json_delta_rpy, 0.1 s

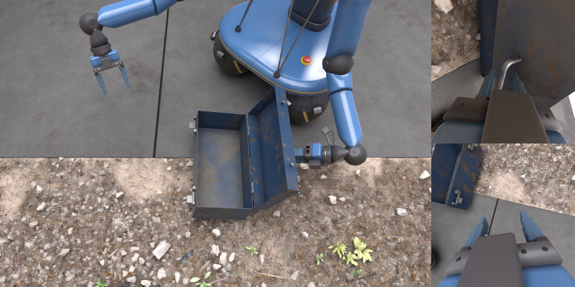R 703 -245 308, 20 53 -82, 93 -36 0, 72. L 425 343 193, 50 -76 -42, 30 -30 90, 35. Camera 1003 543 1267, -35 -34 -87, -70 71 1

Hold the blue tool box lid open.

{"left": {"position": {"x": 3.4, "y": -5.6, "z": -2.8}}}
